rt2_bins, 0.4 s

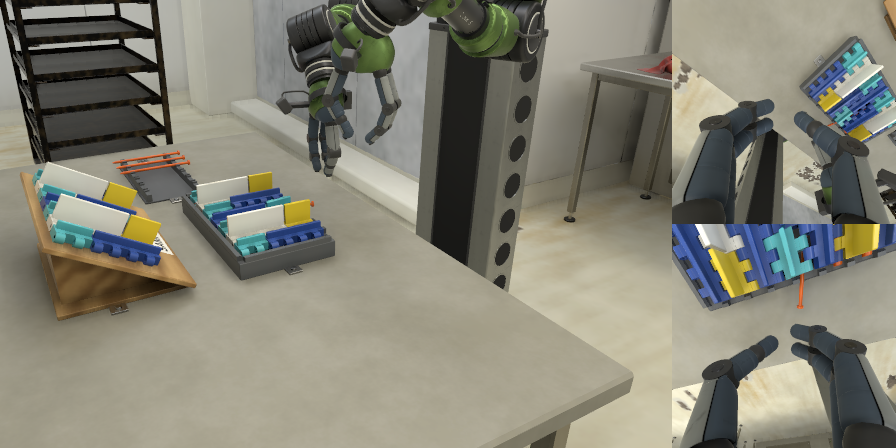R 420 82 117, 0 0 -100, -36 -93 0, 13, tips 0 -15 144, 12 15 146, -12 15 146. L 483 241 231, 0 0 -100, 48 -88 0, 22, tips 0 20 145, 12 -19 147, -12 -19 147. Base. Camera 1066 879 482, -58 -69 -42, -77 64 1

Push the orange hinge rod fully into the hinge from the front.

0 139 109 99 128 128 122 223 128 127 129 128 129 128 128 130 129 128 128 128 128 128 128 210 128 128 128 128 128 128 128 128 128 128 128 128
